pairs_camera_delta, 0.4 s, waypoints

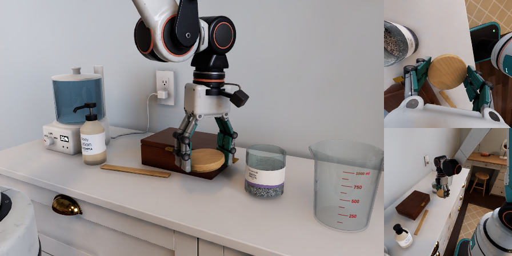R 26 65 714, -5 97 24, -87 8 -49, 88. Camera 353, 0 -96 -27

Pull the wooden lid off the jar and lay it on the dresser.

position x=-3 y=+66 z=+18 rotation rx=+0.0 ry=-0.7 rz=-0.1 grip=-9
